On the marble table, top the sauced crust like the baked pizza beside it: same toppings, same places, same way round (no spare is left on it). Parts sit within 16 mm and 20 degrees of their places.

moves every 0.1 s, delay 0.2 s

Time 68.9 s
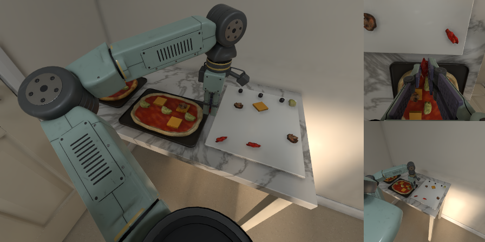C546 R520589353501600501463501407013e440549309 E513547

R452508496e475502464
R464512497e482509475
R478512498499500500500
R491507499
hold
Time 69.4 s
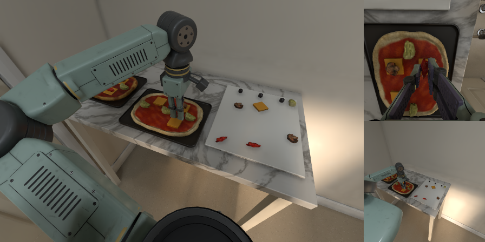C546 R496592351500600501462501407013e429551293 E513547

hold
R500500500
R499503500
R499509500
R500512501
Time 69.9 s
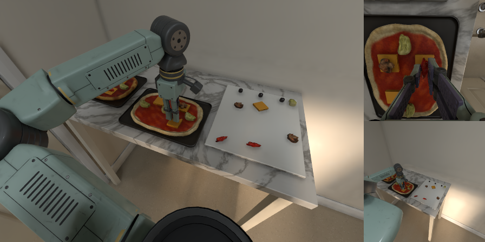C546 R495593351500600500462500407013e428552293 E513547

R500510500
R501505500
hold
hold
hold
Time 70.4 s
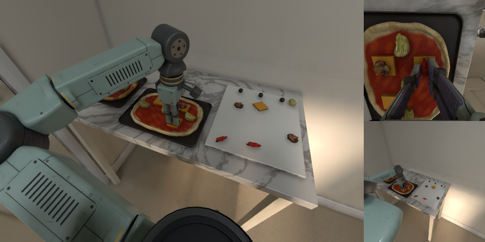C546 R495598351500600500462500407013e428554293 E513547

R500500500500500500514
hold
R500499500
R500496500
R502486499
